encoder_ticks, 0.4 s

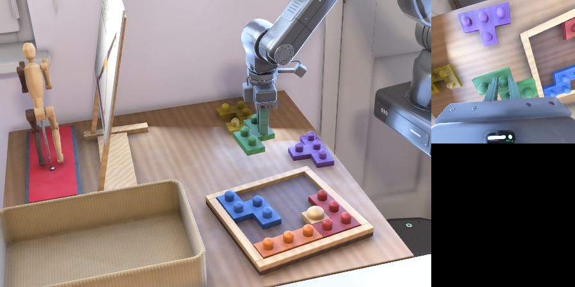R joints -1 43 92 -1 45 19, 539 -57 114, 0 -1 -100, 30 95 -1, 21. Torso joints 460. Camera 1135 1130 863, -32 -80 -51, -92 39 -5
2035,2539,3095,2041,2556,2263,21,460

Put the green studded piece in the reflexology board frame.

1901,2525,3139,2052,2526,2371,0,460
